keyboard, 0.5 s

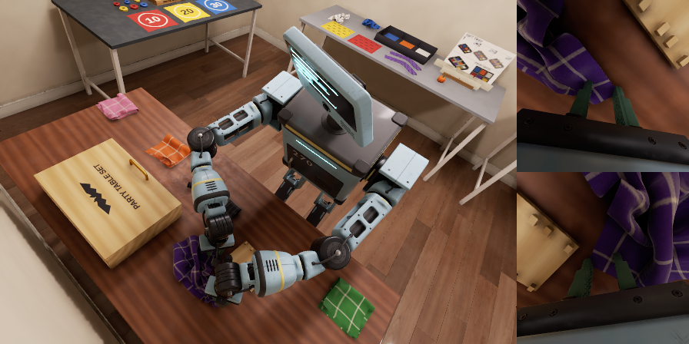R 24 987 408, -1 100 0, -97 -1 -26, 32. L 63 987 251, -1 100 0, 97 0 -24, 32. Base. Camera 1005, 15 76 63, 98 -19 0

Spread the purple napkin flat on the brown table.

R> f2 L> f3
